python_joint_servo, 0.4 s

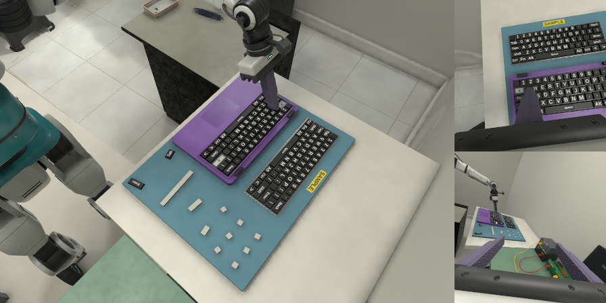R joints 6 29 28 129 -85 80 -49, 431 -206 1117, 54 82 -19, 83 -48 29, 128. L joints 67 80 -74 78 -91 63 -5, 501 575 900, 34 -1 -94, -3 -100 0, 0. Torso joints 380. Base. Camera 747 79 1559, -33 39 -86, 79 62 -2
right.servo_j([0.103, 0.499, 0.484, 2.244, -1.476, 1.402, -0.861])
right.gripper.move(0.128)
left.servo_j([1.163, 1.403, -1.285, 1.364, -1.584, 1.094, -0.084])
left.gripper.move(0.000)
torso.move(0.380)
base.move(0.000, 0.000, 0.000)

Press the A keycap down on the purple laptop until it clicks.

right.servo_j([0.107, 0.500, 0.478, 2.243, -1.481, 1.401, -0.858])
left.servo_j([1.151, 1.395, -1.292, 1.352, -1.581, 1.083, -0.091])
